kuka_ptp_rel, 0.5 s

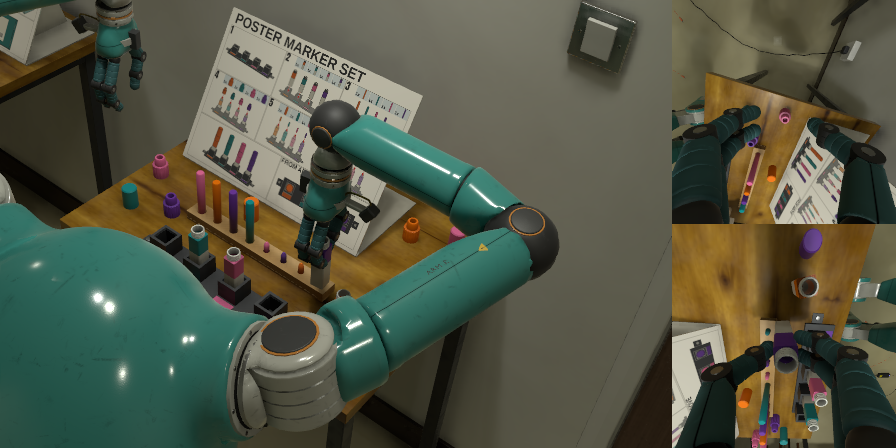R joints 115 59 -69 116 99 -93 -94, 437 -92 132, -1 1 -100, -100 5 1, 19, tips 0 -17 145, 12 18 146, -12 18 147. L joints 133 84 -102 83 -71 86 28, 566 384 172, 0 0 -100, 100 8 0, 51, tips 0 35 145, 12 -33 147, -12 -34 147. Torso joints 357. Base. Camera -436 -502 1069, 67 30 -67, 47 -88 7

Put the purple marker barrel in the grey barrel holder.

R: PTP_REL {A1 1.65, A2 -7.24, A3 -0.22, A4 6.58, A5 0.51, A6 1.55, A7 19.58}
R: GRIP(3.6)
L: GRIP(51.4)
